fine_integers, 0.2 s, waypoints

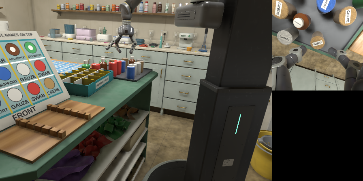R 659 316 934, 0 0 -100, 17 98 0, 55, tips 0 -41 176, 30 124 157, 0 38 178, -30 125 157. Base. Camera -705 506 1109, 93 -19 -33, -19 -98 5
65906,31572,93353,2726,31279,52,5544,0,-4080,17616,3034,12447,15688,0,3793,17765,-3034,12463,15685,0,0,0

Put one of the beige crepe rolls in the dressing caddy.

65845,31659,91134,2724,31277,51,5419,0,-4071,17626,3034,12416,15736,0,3817,17765,-3034,12473,15677,8,0,-7
